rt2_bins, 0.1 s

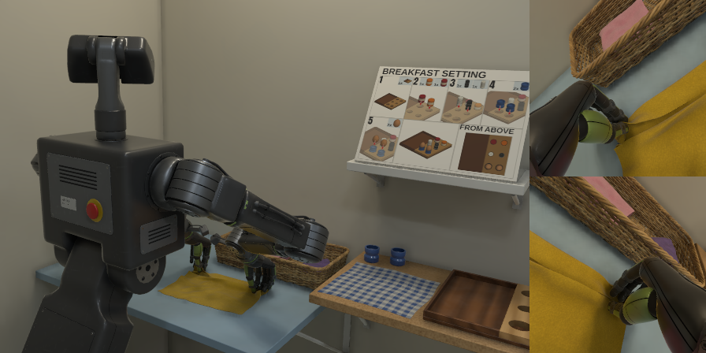R 504 -54 17, 4 1 -100, 100 2 4, 5, tips 15 38 124, 21 58 125, 4 59 125, -12 54 121, -28 56 109. L 512 170 23, 0 -1 -100, -100 -1 0, 0, tips 17 -40 125, 22 -52 126, 8 -49 126, -12 -47 121, -28 -49 109. Base. Camera -708 -872 707, 81 53 -23, 55 -83 2

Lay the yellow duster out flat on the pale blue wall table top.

0 128 128 130 128 128 128 240 128 128 128 128 128 128 128 128 128 128 128 128 128 128 128 128 128 129 129 128 128 255 128 128 128 128 128 128 128 128 128 128 128 128 128 128 128 128 128 128
